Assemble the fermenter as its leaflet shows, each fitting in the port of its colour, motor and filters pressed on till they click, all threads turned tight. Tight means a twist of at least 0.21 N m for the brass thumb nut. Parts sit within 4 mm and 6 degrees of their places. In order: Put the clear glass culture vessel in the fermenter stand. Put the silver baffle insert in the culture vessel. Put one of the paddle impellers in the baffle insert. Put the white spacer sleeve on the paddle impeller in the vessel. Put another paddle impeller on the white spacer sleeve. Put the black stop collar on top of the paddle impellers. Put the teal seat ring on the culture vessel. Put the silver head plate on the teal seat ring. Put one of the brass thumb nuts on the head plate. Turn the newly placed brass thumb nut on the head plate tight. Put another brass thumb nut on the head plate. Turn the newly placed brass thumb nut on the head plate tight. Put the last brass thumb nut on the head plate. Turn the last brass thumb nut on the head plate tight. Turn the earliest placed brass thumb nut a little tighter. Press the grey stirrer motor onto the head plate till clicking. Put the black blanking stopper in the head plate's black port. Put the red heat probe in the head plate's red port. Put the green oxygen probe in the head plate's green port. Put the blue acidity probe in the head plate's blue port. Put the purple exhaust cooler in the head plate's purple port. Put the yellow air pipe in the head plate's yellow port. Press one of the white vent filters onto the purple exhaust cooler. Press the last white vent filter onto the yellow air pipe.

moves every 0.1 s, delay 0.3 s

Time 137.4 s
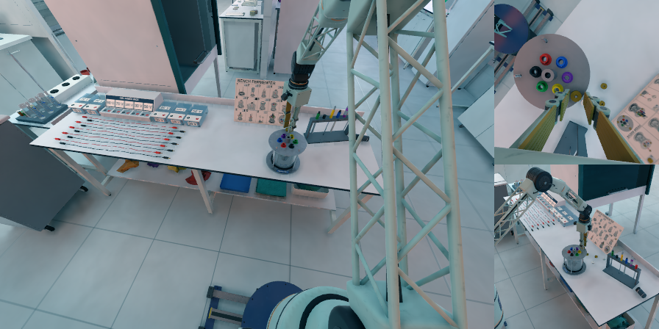C551 R559665455500600500452500588038e558503365

R500502500500463501473
R500501500500492500500
R500500500500524500500
R500500500500541500500
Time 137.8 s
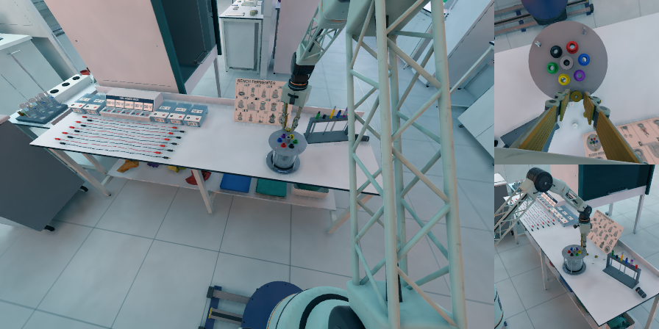C551 R559666455500600500410500543038e558504366

R499500500500544500500
R499500500500544500500
R499500500500543500500
R499500501500543500500
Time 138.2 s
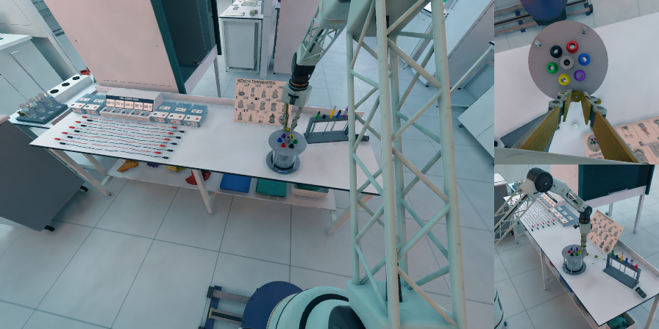C551 R559666455500600500418500558027e558504366

R499500501500543500500
R498500501500542500500
R498500501500541500500
R498500501500541500500
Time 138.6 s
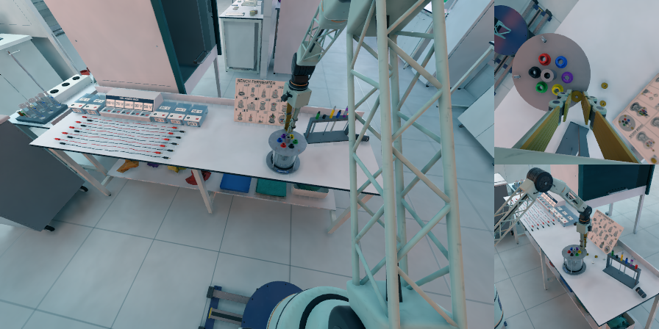C551 R559666454500600500468500595027e558504366

R498500502501542500500
R498500502501542500500
R499500502501541500500
R499500502501541501500
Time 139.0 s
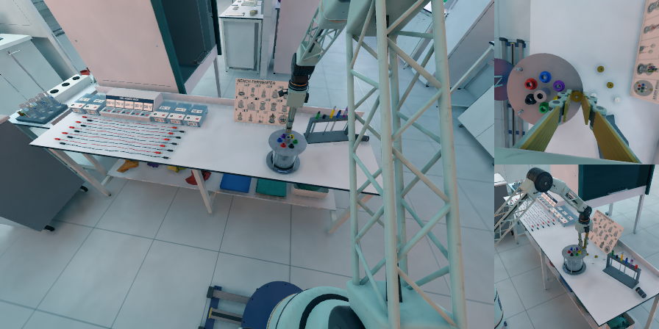C551 R559666454500600500528500596027e558504366

R499500503501541501500
R499500503501541500500
R499500503501541500500
R499500503501541500500
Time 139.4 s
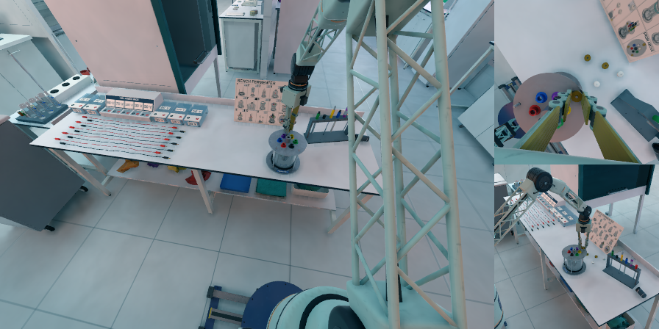C551 R559666454500600500577500563027e558504366

R499500503501542500500
R500500503501542500500
R500500503501542500500
R500500503501543500500
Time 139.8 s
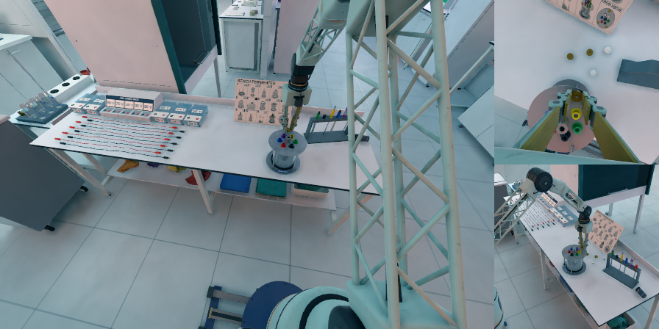C551 R559666454500600499600500509027e558504366

R500500503501543500500
R500500503501543499500
R500500503501543499500
R501500502501543500500
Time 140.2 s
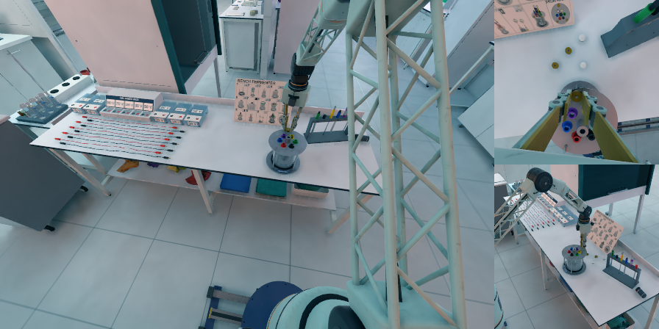C551 R559666454500600499586500450027e558504366

R501500502501543500500
R501500502501543500500
R501500502501543500500
R501500502500543500500
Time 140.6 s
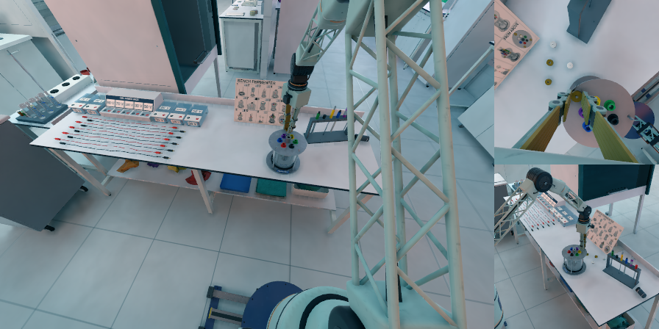C551 R559666454500600499541499409027e558504366

R501500501500543500500
R501500501500543500500
R501500501500543499500
R501500501500543499500
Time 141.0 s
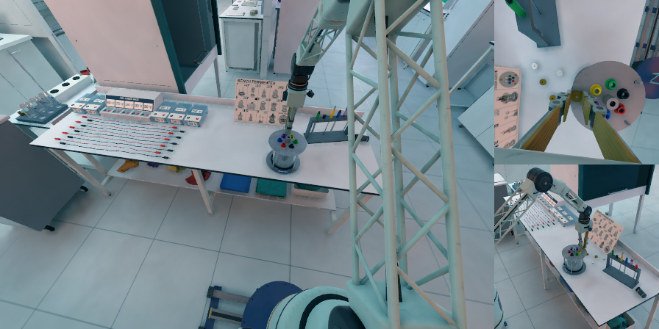C551 R559666454500600499479499402027e558504366

R501500500500543500500
R501500500501543500500
R501500500501540500500
R500500500500525499500
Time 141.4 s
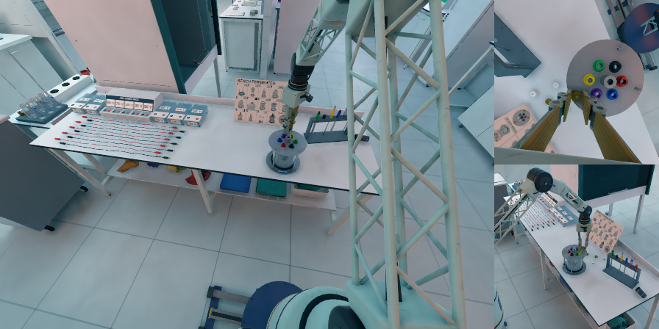C551 R559667455500600499426499433027e558505366

R500500500500509499500
R500500500500501500500
R500500500500500500500
hold
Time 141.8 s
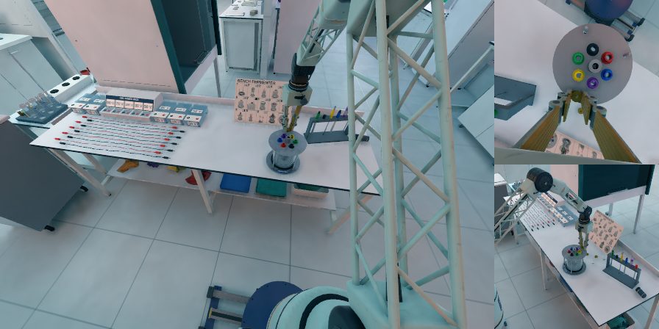C551 R559667455500600500402500479027e558504366

hold
R500500500500483500511
R500499500500466500500
R500498500500458500500
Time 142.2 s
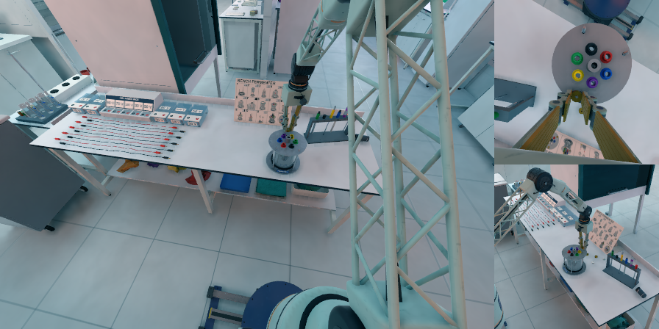C551 R559667455500600500402500481027e558504366

R500497500500458500500
R500498500500459500500
R500499500500459500500
R500499500500459500500
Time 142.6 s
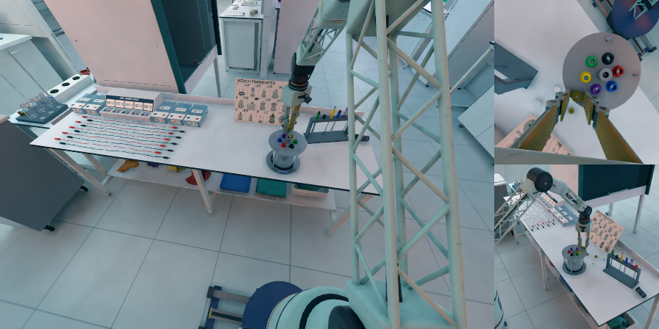C551 R559666455500600500421500438038e558504366

R500498500500459500500
R500499500500459500500
R500500500500459500500
R500500500500458500500
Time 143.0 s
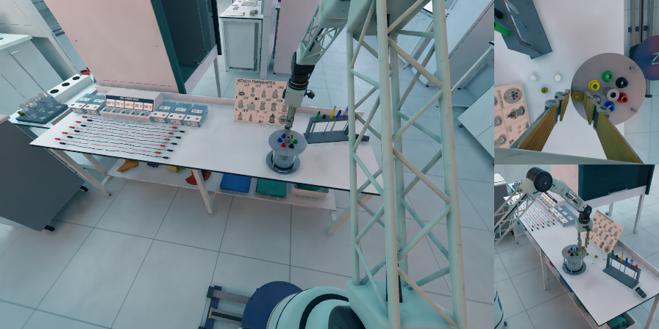C551 R559665455500600500470500405038e558503365

R500500500500458500500
R500500500500459500500
R500500500500459500500
R500500500500459500500
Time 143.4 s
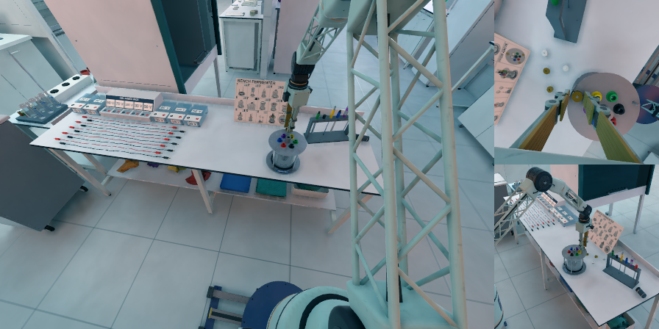C551 R559665455500600500530500405038e558503365

R500500500500459500500
R500500500500459500500
R500500500500458500500
R500500500500458500500
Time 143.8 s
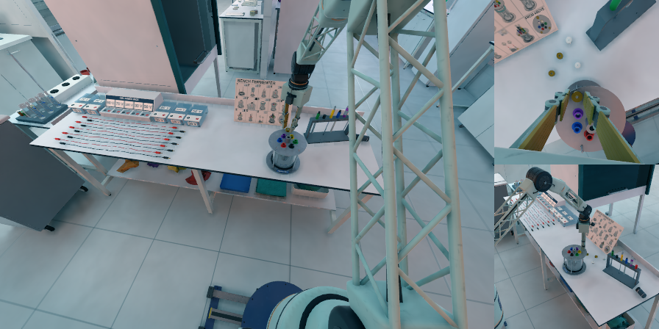C551 R559665455500600500579500439038e558503365

R500500500500459500500
R500501500500459499500
R500500500500459499500
R500500500500459500500
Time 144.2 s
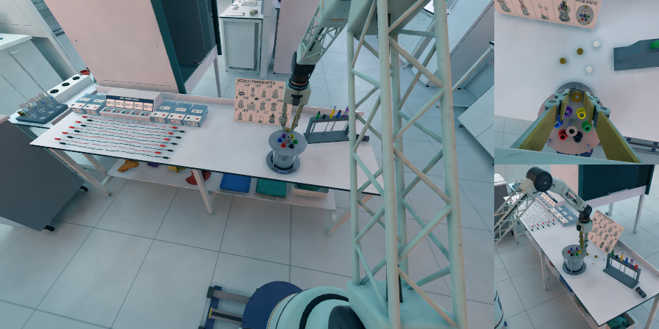C551 R559665455500600500600500495038e558503365

R500500500500459500500
R500500500500459500500
R500500500500459500500
R501500500500459500500
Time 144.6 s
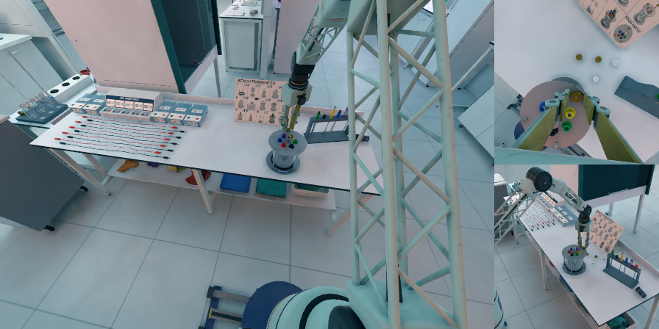C551 R559665455500600500585500553038e558503365

R500500500500458500500
R499500500500458500500
R500501500500459500500
R500502500500459500500
